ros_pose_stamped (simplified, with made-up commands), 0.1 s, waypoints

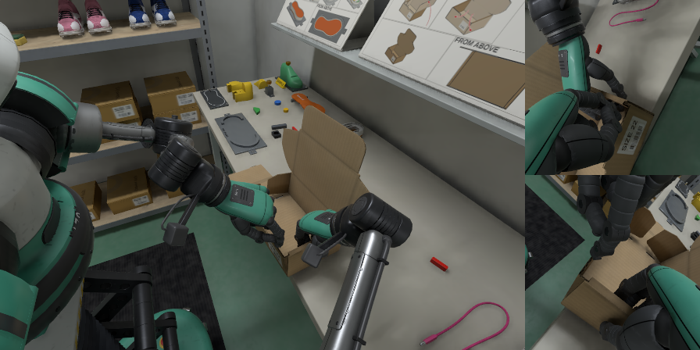R 505 -97 880, -1 -2 -100, -16 99 -2, 6, tips 16 42 123, 21 62 125, 4 62 125, -13 61 121, -28 62 109. L 408 -46 937, 12 15 -98, -89 45 -4, 0, tips 32 -77 94, 29 -87 125, 5 -40 64, -10 -37 59, -22 -38 54. Base. Camera 305 -367 1371, 27 72 -64, 92 -38 -4
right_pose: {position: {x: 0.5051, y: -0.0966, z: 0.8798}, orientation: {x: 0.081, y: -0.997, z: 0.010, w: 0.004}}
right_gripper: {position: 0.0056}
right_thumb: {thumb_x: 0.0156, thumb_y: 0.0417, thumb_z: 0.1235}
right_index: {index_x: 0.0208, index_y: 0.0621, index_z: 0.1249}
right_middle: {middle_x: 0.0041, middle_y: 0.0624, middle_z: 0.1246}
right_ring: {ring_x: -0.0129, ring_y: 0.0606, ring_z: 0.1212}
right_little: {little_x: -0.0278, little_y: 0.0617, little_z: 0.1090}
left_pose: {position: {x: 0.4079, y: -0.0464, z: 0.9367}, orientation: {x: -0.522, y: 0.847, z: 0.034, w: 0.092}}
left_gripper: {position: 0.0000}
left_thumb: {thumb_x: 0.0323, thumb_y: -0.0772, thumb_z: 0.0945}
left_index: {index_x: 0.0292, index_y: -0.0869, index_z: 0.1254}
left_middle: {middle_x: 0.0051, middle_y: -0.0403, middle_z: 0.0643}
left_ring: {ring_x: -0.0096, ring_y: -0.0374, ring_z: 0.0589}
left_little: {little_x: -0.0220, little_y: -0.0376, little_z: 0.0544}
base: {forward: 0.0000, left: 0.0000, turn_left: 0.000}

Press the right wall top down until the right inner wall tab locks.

right_pose: {position: {x: 0.5054, y: -0.0967, z: 0.8799}, orientation: {x: 0.075, y: -0.997, z: 0.010, w: 0.003}}
right_gripper: {position: 0.0000}
right_thumb: {thumb_x: 0.0163, thumb_y: 0.0488, thumb_z: 0.1211}
right_index: {index_x: 0.0202, index_y: 0.0569, index_z: 0.1235}
right_middle: {middle_x: 0.0041, middle_y: 0.0615, middle_z: 0.1244}
right_ring: {ring_x: -0.0128, ring_y: 0.0594, ring_z: 0.1208}
right_little: {little_x: -0.0271, little_y: 0.0614, little_z: 0.1090}
left_pose: {position: {x: 0.3849, y: -0.0411, z: 0.9400}, orientation: {x: -0.529, y: 0.843, z: 0.037, w: 0.090}}
left_thumb: {thumb_x: 0.0322, thumb_y: -0.0776, thumb_z: 0.0941}
left_index: {index_x: 0.0289, index_y: -0.1072, index_z: 0.1221}
left_middle: {middle_x: 0.0052, middle_y: -0.0394, middle_z: 0.0651}
left_ring: {ring_x: -0.0096, ring_y: -0.0374, ring_z: 0.0588}
left_little: {little_x: -0.0217, little_y: -0.0372, little_z: 0.0551}
base: {forward: 0.0005, left: -0.0001, turn_left: 0.000}
